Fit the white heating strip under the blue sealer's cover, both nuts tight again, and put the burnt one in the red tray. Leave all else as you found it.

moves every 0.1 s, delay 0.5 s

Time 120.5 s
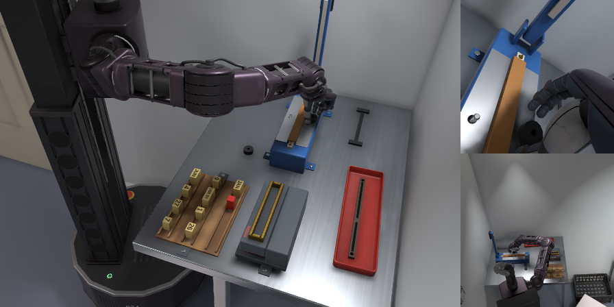C543 R545674470500600500561500579039t510510604i520562605m506562605r492534556l482533550e484613410

R504502480t493498500e496503492
R496502480t491492501
R488502483t493486502
R482501493t497483502
R481499505t501485501
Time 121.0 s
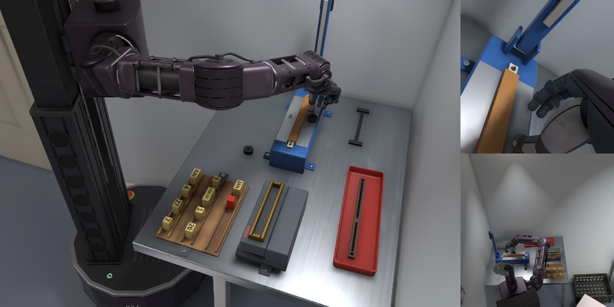C543 R551675475500600500561500579026t519523604i520562605m506562605r492534556l482533550e488616415

R486494516t502491500
R491493520t503500500
R504498519t503504500
R515503515t503506500
R518505504t501506500
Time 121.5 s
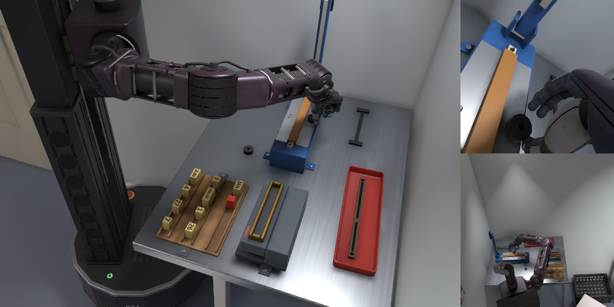C543 R548675468500600500561500579034t508516604i520562605m506562605r492534556l482533550e484614409

R515505492t498508500
R510503483t495506500
R504503480t493500500e496504492
R496503480t492494501
R488502483t493488502
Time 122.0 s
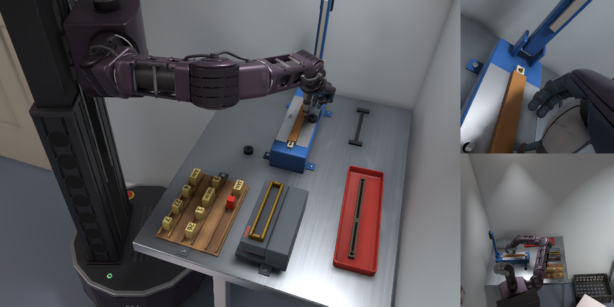C543 R548674476500600500561500579037t516512605i520562605m506562605r492534556l482533550e488614415

R482501493t497484503
R481499505t500484502
R485495516t503490501
R491493521t504495500
R504498520t504499500
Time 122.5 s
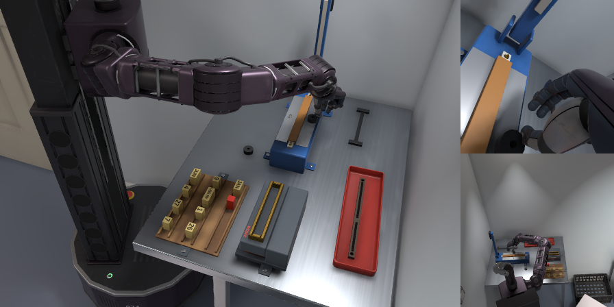C543 R552675470500600500561500579019t512530602i520562605m506562605r492534556l482533550e487616413

R515504514t504502500
R517506503t502505500
R515505492500500500500t498511500
R511505484t494514499e499507496
R507505481t491514499
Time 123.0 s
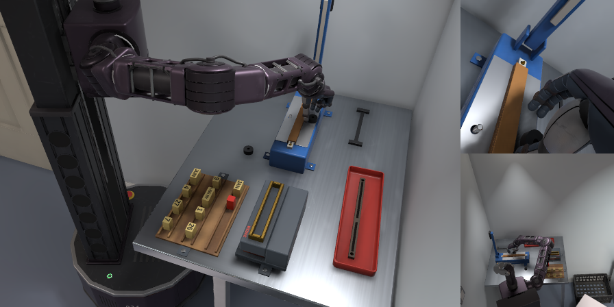C543 R545674474500600500561500580039t510510605i520562605m506562605r492534556l482533550e485612412

R500504480t486511499
R495504481t481508500
R491504489t478502501
R489502499t475497502
R490499508t476492502
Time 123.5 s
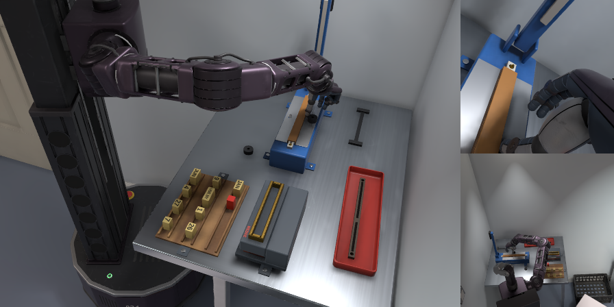C543 R550674473499600500561501579037t529513604i520562605m506562605r492534556l482533550e487615414

R493495514t476491500
R498495515t478491498
R503496514t483493498e506494511
Rt488496498
R503498503t491500498
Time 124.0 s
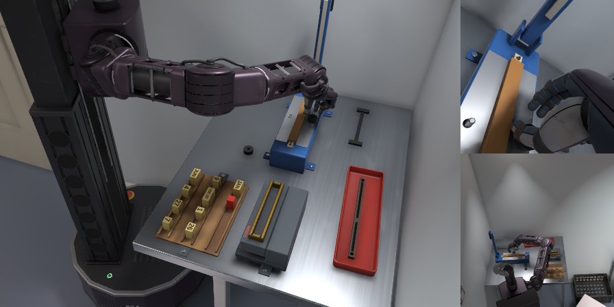C543 R546674471500600500561500579023t520527603i520562605m506562605r492534556l482533550e484613410

Rt494503498
Rt496505499
Rt497506499
R506501500t498507499
R513504500t500508499
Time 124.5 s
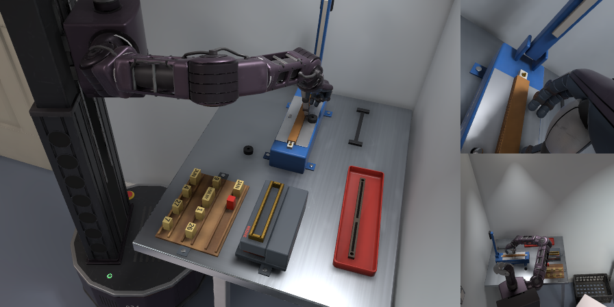C543 R545673477499600500561500579038t504511604i520562605m506562605r492534556l482533550e486611414

R517507497499499499500t499509499
R518507490t497507499
R513505484
R506501482t500499501
R498499484t501497501
R491499486t504496501
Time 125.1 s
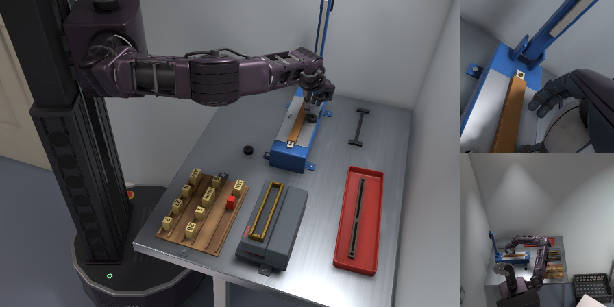C543 R548674477500600500561500579033t511516604i520562605m506562605r492534556l482533550e488613415

R486499493t504496501
R484499501t504497501e492493492
R485496511e496489499
R488492519t503500500e500487505
R493491521e503490508
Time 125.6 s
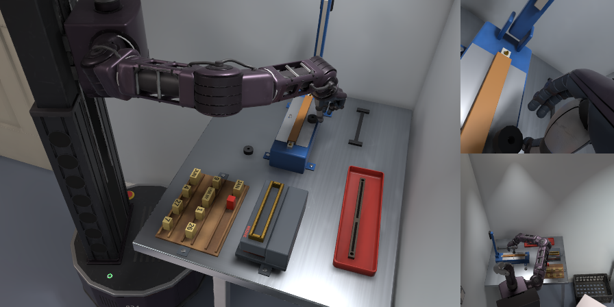C543 R552675469500600500560500580029t508520604i520562605m506562605r492534556l482533550e486617411

R499494519t503506499e506494511
R503498513
R502499506t500501500
hold
hold
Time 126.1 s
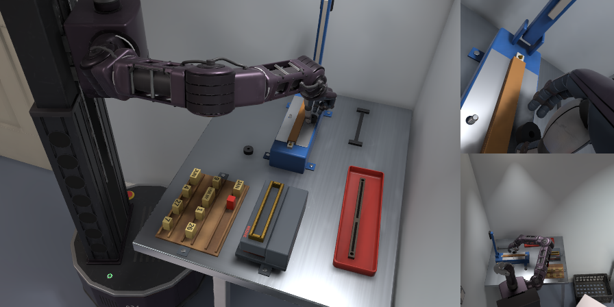C543 R545673472500600500560500580037t512512605i520562605m506562605r492534556l482533550e484612411

hold
R506504502
R511508502501500500500
R513508496
R512504489500500500500
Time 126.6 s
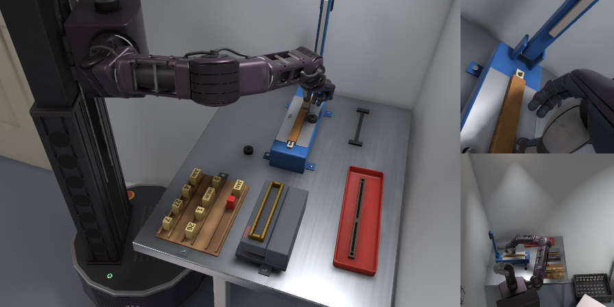C543 R546673476500600500560500580033t513517604i520562605m506562605r492534556l482533550e486611414

R509502483t496498500
R504502481t493494501
R496502480t492489501
R487502484t494485502
R481500495t498485501
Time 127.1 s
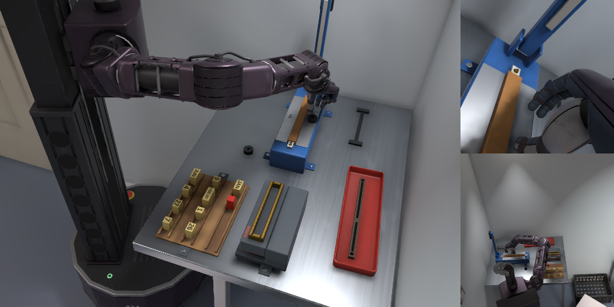C543 R550675476500600501560499580030t517520604i520562605m506562605r492534556l482533550e488615415

R482497507t500492500e494489496
R487495516t503501500
R492493520t503504500
R503497519t503505500
R515503515t502505500
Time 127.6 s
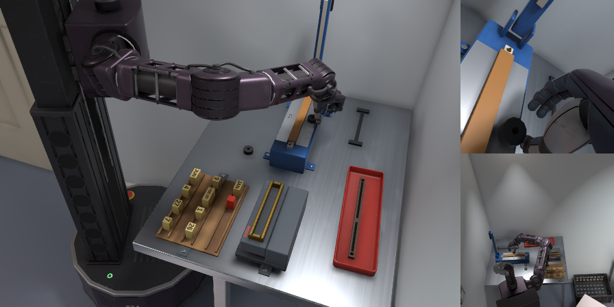C543 R550676467500600500561500580034t509515604i520562605m506562605r492534556l482533550e484616409

R518506504t501505500
R515506492t498506500
R510503483t494504500
R505502480t492499500
R496502480t491493501
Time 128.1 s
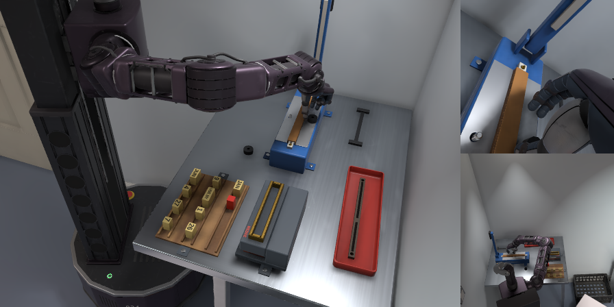C543 R546674474500600500560500580036t512513605i520562605m506562605r492534556l482533550e485612412

R488502484t493488501
R482501494t497485502e491495489
R482498506t501488501e494491495
R486494516t503495501e498488502
R491492520t504501500
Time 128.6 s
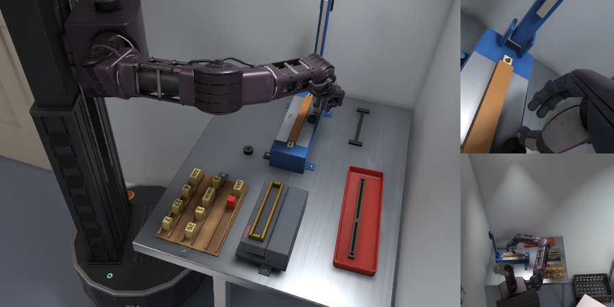C543 R552675471500600500561500580021t514528603i520562605m506562605r492534556l482533550e487617412

R497493519t504504500
R502496515t503505500
hold
R500499503t500501500
R499499501
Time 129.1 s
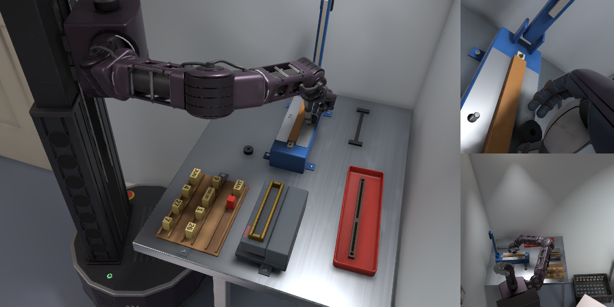C543 R545674471500600500560500580038t510511605i520562605m506562605r492534556l482533550e484613411

hold
hold
R506504502
R513508501
R515507496
R512504489
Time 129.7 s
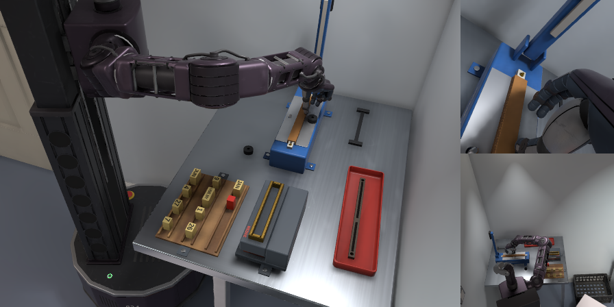C543 R546673476500600500560500580033t513517605i520562605m506562605r492534556l482533550e486612413

R508502483
R505502480t494495500
R496502480t492490501
R487502484t493485502e489496486
R481501495t498484502
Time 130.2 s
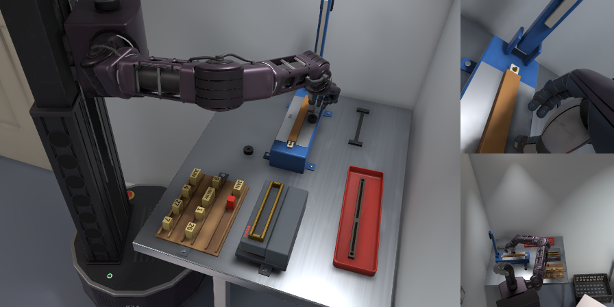C543 R551675475500600500560500580029t517521604i520562605m506562605r492534556l482533550e488616415

R482497507t501490501
R486494516t503500500
R492492520t503504500
R504498520t502505500
R514504516t502505500
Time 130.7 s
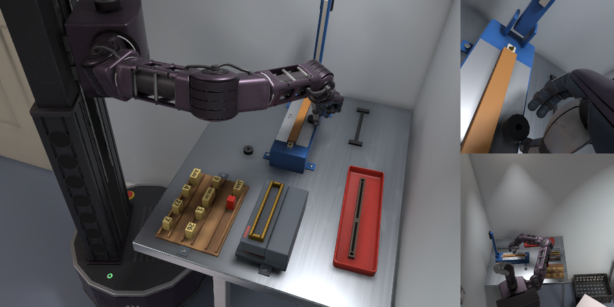C543 R548676468500600500560500580035t509514605i520562605m506562605r492534556l482533550e484616409

R514506506t501505499
R511506495t499508499
R509503489t497505499
R508501487500500500500t494501500
R505501486t492497501
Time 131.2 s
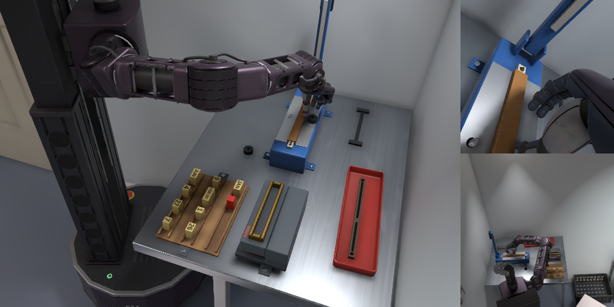C543 R547674476500600500560500580039t514511605i520562605m506562605r492534556l482533550e487614414

R500502485t491493501
R494502486t493489501
R488501490t496486502
R485501496t500485502e492494491
R485499502t503490501
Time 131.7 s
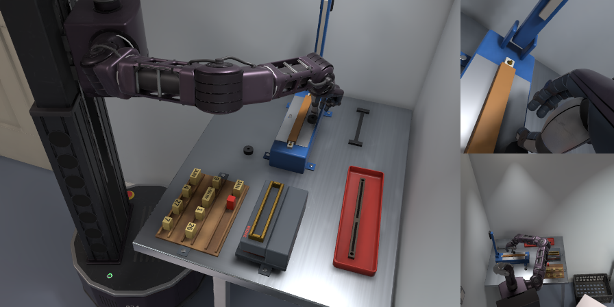C543 R552675473500600500561500580023t517526603i520562605m506562605r492534556l482533550e488616414

R486496501t504495501
R488494498t504502500
R495496496t503505500
R502499497500498500500
R504501499500484500500
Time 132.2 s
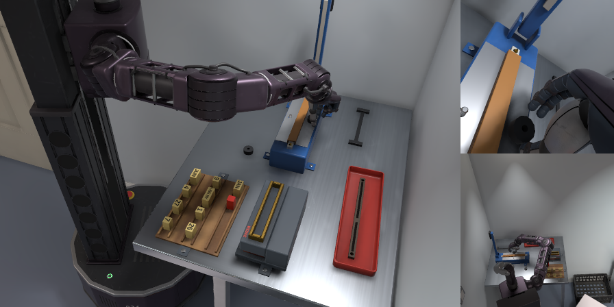C543 R547676469500600500560500580037t508513604i520562605m506562605r492534556l482533550e484615409

R501501501500468500500
R500500500500460500500
R499500501500461500500t500505500i500495500m500495500e515517518
R499501502500475500500
R499501502t500505500i500495500m500495500
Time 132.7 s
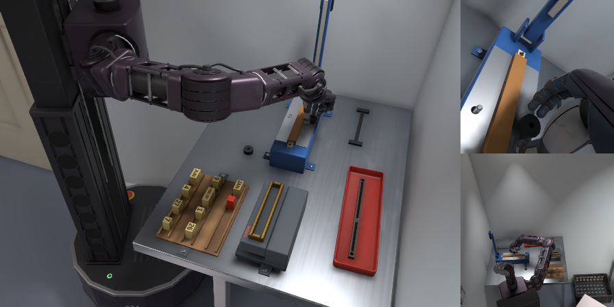C543 R546674467500600500554500584034t512516605i520562605m506562605r492534556l482533550e483617408

Rt500505500i500495500m500495500
Rt500503500i500499500m500498500
Rt501508498i499496499m499496499r500500499
Rt502517494i498491497m499492496r500500497l500500498
Rt503526490i498487496m499487494
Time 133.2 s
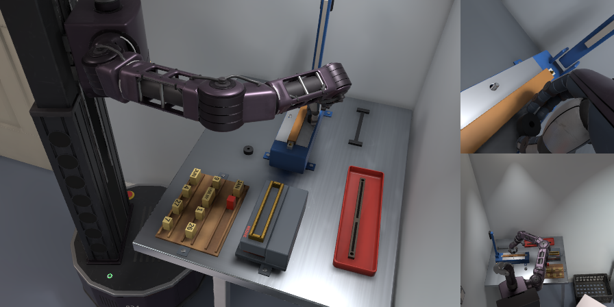C543 R546675467499600500506500600026t513520605i520558605m506558605r492534556l482533550e489625413

R499500501500509499500i498487496
R499499501500526499500i498486495r500500498l501500498
R499499501500539500500i498487496r500500498e484481482
R500499501500543500500r500500498l501500498
R500499501500542500500e489464498
R500499500500539500500t506522492i497490497m500490496r500500498l500500498
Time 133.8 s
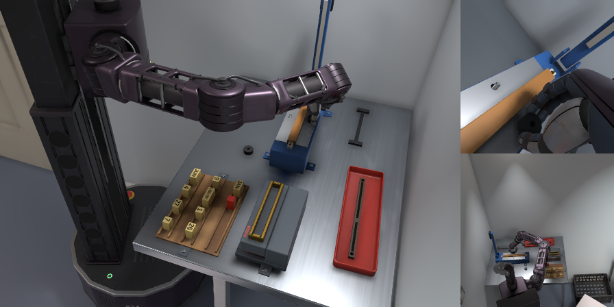C543 R546675467499600500507500600018t513524604i520555605m505554605r492534553l482533548e488625413

R500499500501535500500t505515496i498493498m500493498
R500499500501523500500t503505499i499498499m500497499r499500500l501500500e499483508
R500499500500512500500t501499500i500501500m499500500r500500501l500500501
R500500500t502497500i501503500m499502499
R500499501499499500500t502495500i500504500m500505500
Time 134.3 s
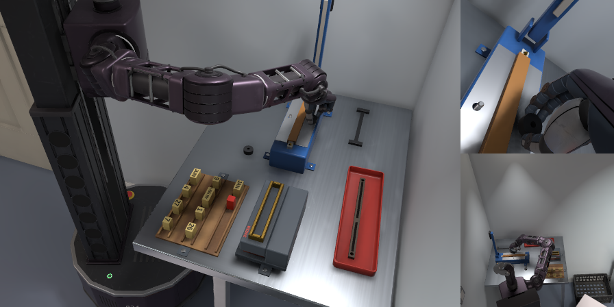C543 R545675467500600500562500578017t509524604i521553605m505555605r492534551l483533546e483614408

R499499502500485500500t503494500i500506500m500506500r500500502l500500501e500523488
R499500502500470500500t503496500i499505500m500503500e501544481
R499501499500461500500i499502500m500501500l500500501
R500500499500457500500t502503500i499497500m500498500r499500504l500500504
R499499502500455500500t501505500i499495500m500496500
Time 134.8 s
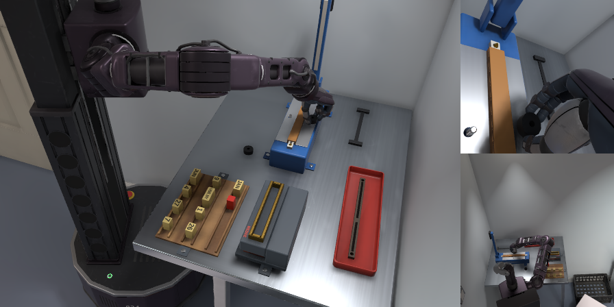C543 R546675467500600500585500552022t508522604i521556605m505557605r492534551l482533546e482605411

R499499502500455500500i500495500m500496500
R499499501501467499500t500504500i500495500m500496500
R499500501i500499500m500496500
R499500501499509499500t501500500i500499500m501500500
R499500500499529500500t501509498i499495499m500497499r500500498l500500498e488488484
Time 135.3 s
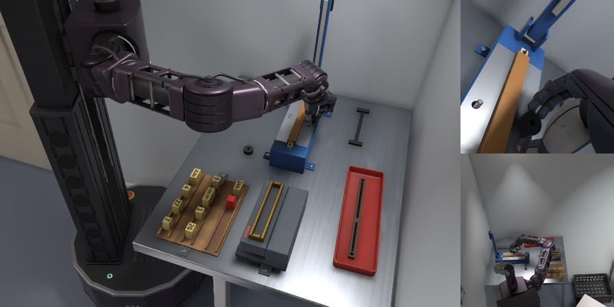C543 R546675467499600500542500591029t512518604i520559605m505560605r492533554l482532549e485624409

R499499500499541500500t502518495i499490497m500493497l501500498
R499499501500544500500t503523492i498487496m499489496r500500497
R499499501500543499500m499489495l501500498e490471495
R499499501500541500500t507515495i498491497m499493497r500500498
R500499501501532500500t509518494i498490497m500491496r500500498l500500498
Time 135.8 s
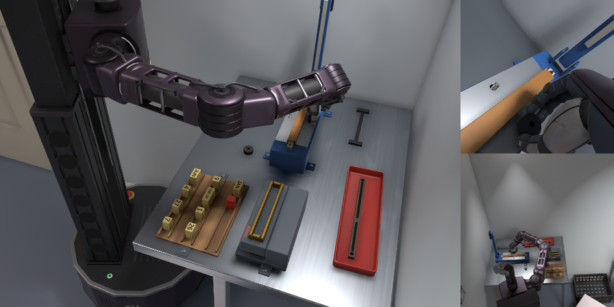C543 R546675467500600500518500598022t512521604i520556606m506556605r491534556l482533550e486626410

R501498501501517499500t510521492i498489496m500489495r500500498l500500498
Rt509523491r500500498
R500499501500501500500i497489496r500500498l501501498
Rr500500498
Rt506517494i498491497m499492497l500500499
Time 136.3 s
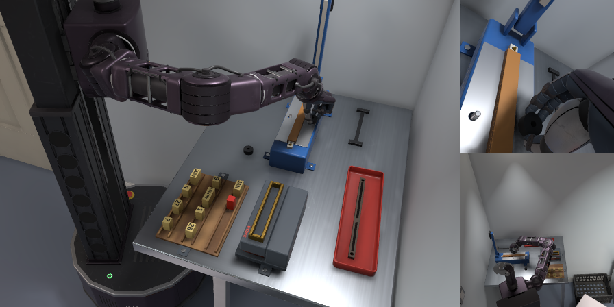C543 R545675467500600500579501561018t508524603i521554605m505555605r491533552l482533547e482613407

R500498501500502500500t502506499i500497499m500497499r500500501l500499500
R500499501500503500500t500499500i501501500m500501500l500499501
R500499501t500497500i500503500m501503500
R499499501499498500500t500496500i500505500m500505500
R499499501499484500500
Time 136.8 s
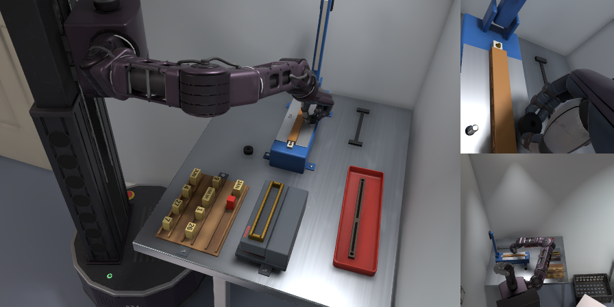C543 R546675467500600500584500554018t511524604i520554605m505555604r492533550l483534544e482612408

R499500501500469500500t501498500i500503500m500502500e501527492
R500500500500460500500i499502500m500501500r500500502l500500501
R500501499500456500500t502504501i499497501m500498501r500501505l500500505
R499500501500454500500t502504501i499495501m500496501
R499499502501455500500i499495500
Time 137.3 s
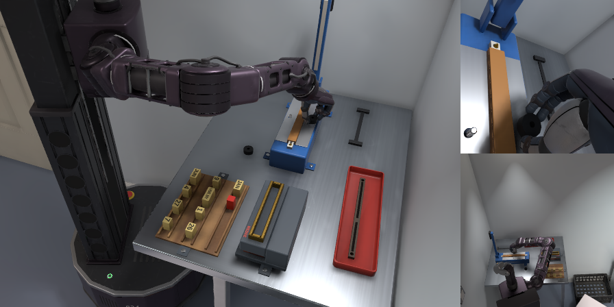C543 R546675467500600500583500555026t510520604i521558605m505558605r492533551l482532545e482613407

R499499502501469499500t501501500m500499500r500500501
Rt501511497i499493498m500496498r500500499l500501499
R498499500499511500500t501521493i499490497m500492496r500500497l501500498e495493493
R499499500499531500500t502527489i498486495m499488495
R499499501499541500500m499489496l501500498
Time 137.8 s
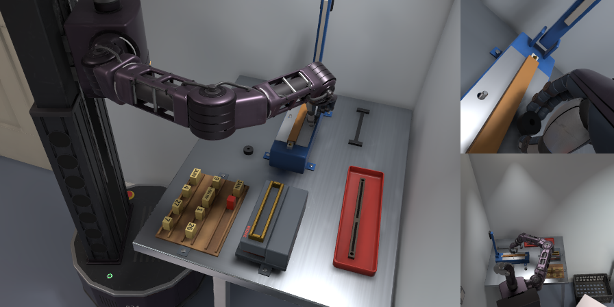C543 R546675467499600500525500597023t512522605i520557606m505557606r492534555l482532550e487628411

R499499501500544499500t505523491r500500498l501500498e485475486
R499499502500544499500t507516495i498489497m500493497r500500498
R500498501500543500500t509518494m500492497r500500498l500500498
R500498501501531500500t510519494r500500498l500500498
Rr500500498
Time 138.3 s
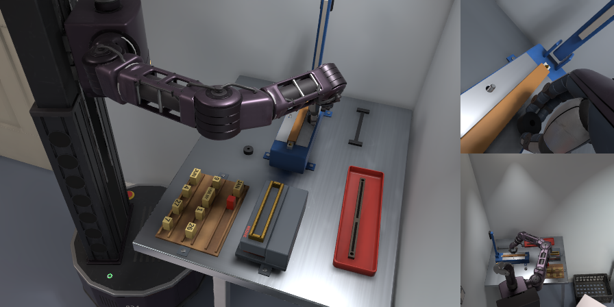C543 R546675467499600500533500594017t509525603i520555605m505555604r492534553l482533548e485625407

R501499500500504500500t511518494i498492497m500492497r500500498l500500498
R501499500t511515496i498493498m500493498r500501498
Rt511514496m500494498l500501499
R501499500500501500500t507509498i499496499m500496499r500500499
R500499500500502500500t500503500i500499500m500499500r500499501l500500501
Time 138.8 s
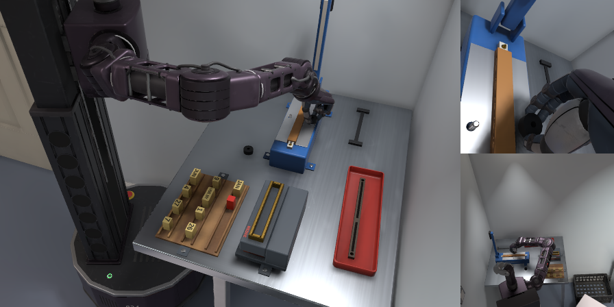C543 R545675467500600500583500555017t507525604i521554605m505555605r492534550l482533545e482614407

R500499500500503500500t498499500i500501500m500501500
Rt499497500i500503500m500503500
R500500501t500494499i499507499m500507499r500500501
Rt502493500i499507500m500507500r500500503l500500502
Rt503496500i499505500m500503500r500500503l500500503
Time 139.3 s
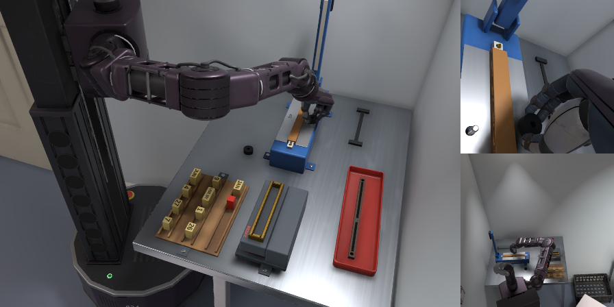C543 R545675467500600500584499554019t509523604i521554605m505556605r492534548l482534544e482614407

Rt503498500r500499503l500500502
R499498501t503500500r500500502l500500501
R499496501r500500502l500500501
R499492501i500499500r499501502l500500503
R499489501
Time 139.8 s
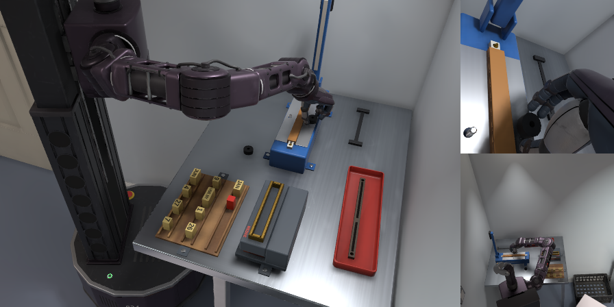C543 R546675467500600500585500552033t510516604i520562605m505563605r492533552l482533546e482614407

R497486500500499500500
R494484499500498500500r500500501
R479487495500493500500
R462493490500486500500e475500475
R450497485500481500500e467503469
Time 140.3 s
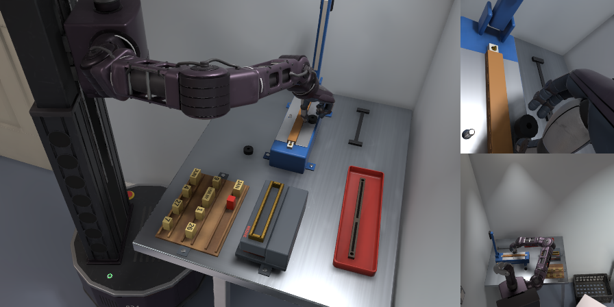C543 R546672467500600500585500552033t512516604i520562605m505562605r491534555l482533549e481613407

R446499484500480501500e464510468
R445500484500480501500e462515469
R446500485500479500500
R451509487500481500500
R459523489499485501500
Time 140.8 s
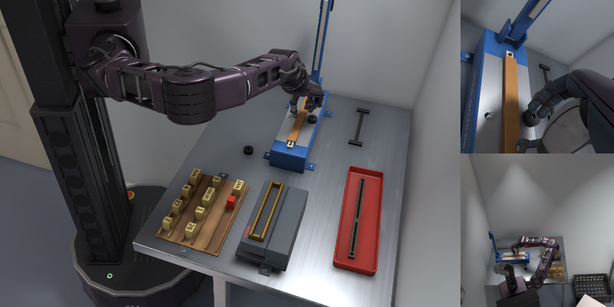C543 R533668463501600500575499566033t513516604i520562605m505562605r491534556l482533550e472612398

R474529493499490501500
R489525498500495501500
R498516500
R500507501
hold
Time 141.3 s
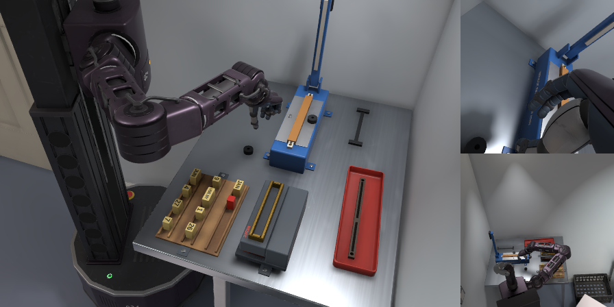C543 R507672455501600500550499587033t513516604i520562605m505562605r491534556l482533550e454621384

hold
R499507501
R499514502
R499516502
R499513501
